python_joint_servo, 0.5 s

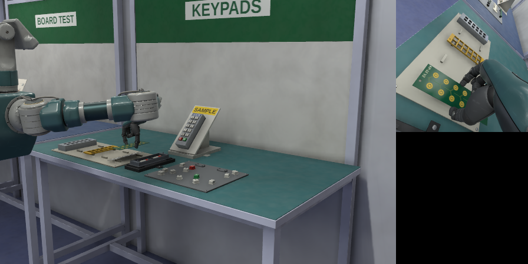R joints 99 48 -100 94 126 -60 -55, 528 -85 895, 0 3 -100, 0 100 3, 30, tips 15 14 124, 15 75 126, 7 45 63, -10 42 56, -22 41 51. Torso joints 577. Base. Camera -648 -1428 1300, 76 63 -20, 64 -77 0
arm.servo_j([1.722, 0.836, -1.754, 1.634, 2.203, -1.047, -0.952])
arm.gripper.move(0.030)
arm.move_thumb(0.015, 0.014, 0.124)
arm.move_index(0.015, 0.075, 0.126)
arm.move_middle(0.007, 0.045, 0.063)
arm.move_ring(-0.010, 0.042, 0.056)
arm.move_little(-0.022, 0.041, 0.051)
torso.move(0.577)
base.move(0.000, 0.000, 0.000)

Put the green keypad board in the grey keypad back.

arm.servo_j([1.675, 1.006, -1.737, 1.547, 2.245, -1.190, -1.182])
arm.gripper.move(0.015)
arm.move_thumb(0.016, 0.025, 0.123)
arm.move_index(0.015, 0.066, 0.124)
arm.move_little(-0.021, 0.041, 0.052)
torso.move(0.583)
